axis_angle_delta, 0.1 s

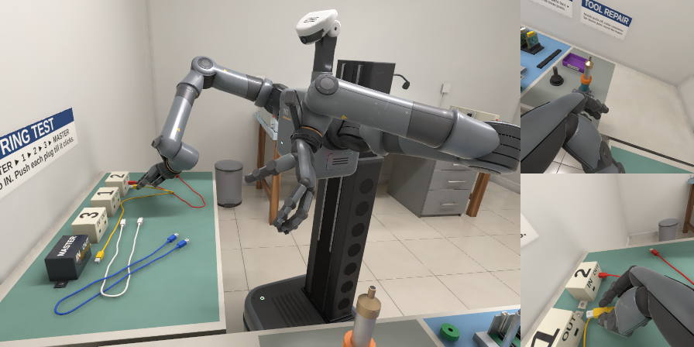R 603 -196 66, 78 -6 -63, -23 -95 -20, 0, tips 15 35 124, 24 57 126, 6 45 64, -14 42 56. L 392 374 251, 78 -12 -62, 18 -90 40, 96, tips 17 13 122, 29 -106 123, 6 -107 125, -18 -107 121. Base. Camera 615 848 506, -38 -85 -36, -92 38 5

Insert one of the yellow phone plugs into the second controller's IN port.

right position: -0.1 -2.7 -0.7; rotation: 0.01 0.65 -0.76 9.1; gripper: 0.0; thumb: 0.2 0.9 -0.3; index: -0.1 -1.1 -0.4; middle: 0.0 0.0 0.0; ring: 0.0 0.0 0.0
base: 0.0 0.0 0.0
